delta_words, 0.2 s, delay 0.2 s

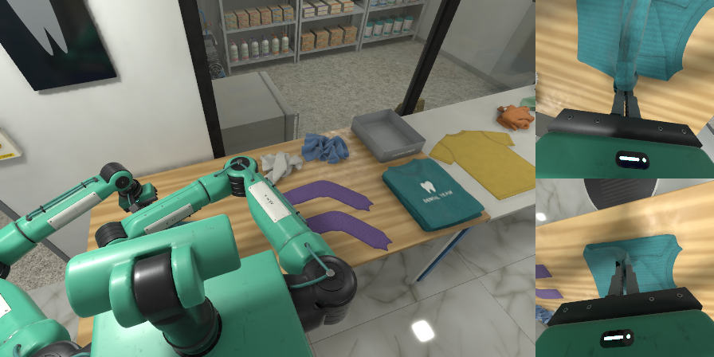R -352 809 364, 20 98 7, -93 22 -31, 6. L -423 808 576, 21 98 6, -93 22 -31, 4. Base. Camera 990, -2 74 67, 100 2 0

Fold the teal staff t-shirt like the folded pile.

R left 29 down 43 near 9 tipaway 1 tipright 2 close 6 L left 30 down 43 near 10 tipaway 1 tipright 2 close 4 B500500500
